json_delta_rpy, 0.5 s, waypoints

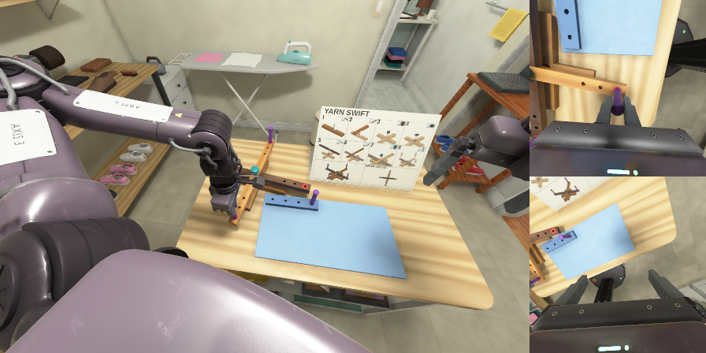R 453 -189 376, 0 0 -100, 0 -100 0, 110. L 328 261 134, 0 0 -100, -96 -29 0, 19. Base. Head 28 51. Camera 122 37 642, 56 30 -78, 47 -88 0

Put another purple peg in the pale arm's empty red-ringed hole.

{"right": {"position": {"x": 0.1, "y": 0.0, "z": -0.1}}, "left": {"position": {"x": 0.0, "y": -1.3, "z": 0.4}, "grip": 0.33}, "base": {"forward": 0.0, "left": 0.1, "turn_left": 0.0}}
